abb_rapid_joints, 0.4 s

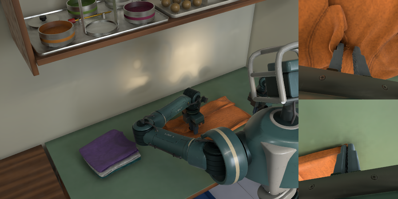R joints 88 59 -99 111 -91 76 -46, 420 -238 23, -1 10 -99, -99 -14 -1, 2. L joints 78 32 -85 100 -99 84 -15, 456 83 26, 2 -11 -99, -99 -13 -1, 20. Torso joints 316. Base. Camera -565 680 1075, 75 -28 -59, -38 -93 -4
T_ROB_R: MoveAbsJ [87.7,58.7,-98.7,111.1,-91.0,76.1,-45.9], vmax, fine, tool0;
T_ROB_R: g_MoveTo 2.1;
T_ROB_L: MoveAbsJ [77.8,31.7,-85.0,99.6,-99.2,84.0,-15.2], vmax, fine, tool0;
T_ROB_L: g_MoveTo 20.1;
Set_torso [316.1];
Set_base [0.0,0.0,0.0];

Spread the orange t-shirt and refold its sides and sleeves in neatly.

T_ROB_R: g_MoveTo 0.1;
T_ROB_L: MoveAbsJ [77.2,31.6,-85.4,99.1,-99.8,83.4,-15.5], vmax, fine, tool0;
T_ROB_L: g_MoveTo 16.1;
